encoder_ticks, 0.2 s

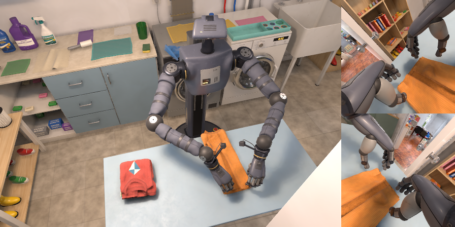R joints 73 34 -83 79 68 -46 27, 660 -111 66, -2 14 -99, 91 41 4, 49, tips 15 15 124, 21 78 126, 4 79 126, -13 79 122, -28 81 110. L joints 69 19 -75 68 61 -50 24, 677 14 64, -2 -14 -99, -88 46 -5, 45, tips 15 -17 124, 21 -77 125, 4 -77 125, -13 -78 122, -28 -80 109. Torso joints 670. Base. Camera 1121 -456 1237, -65 13 -75, 26 96 -6
2874,2440,1105,2945,2816,1530,2350,49,15,15,124,21,78,126,4,79,126,-13,79,122,-28,81,110,2833,2265,1192,2822,2739,1482,2323,45,15,-17,124,21,-77,125,4,-77,125,-13,-78,122,-28,-80,109,670,0,0,2048

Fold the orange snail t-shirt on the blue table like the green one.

2872,2418,1108,2910,2815,1535,2347,50,15,14,124,21,79,126,4,80,126,-13,80,122,-28,82,110,2832,2266,1194,2824,2730,1480,2344,49,15,-14,124,21,-79,125,4,-79,125,-13,-80,122,-28,-82,109,671,0,0,2048
